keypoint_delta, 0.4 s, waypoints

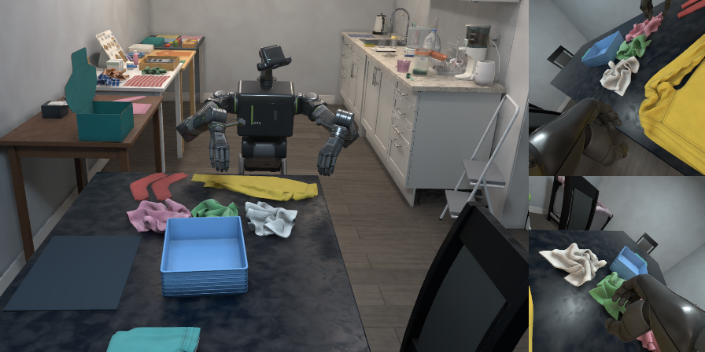R -140 729 1909, 4 97 -22, 18 -22 -96, 31, tips 15 24 124, 21 70 125, 4 70 125, -12 70 122, -28 73 109. L 262 755 1968, 0 100 0, 56 0 83, 31, tips 15 -24 124, 21 -69 125, 4 -70 125, -12 -70 122, -27 -72 109. Base. Camera 1632, 1 37 93, 100 -2 0

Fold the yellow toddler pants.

R516488508461495547509519556t500500500l500499500 L500500500t500500500i500500500m500500500r500501500l500500500 B500500500
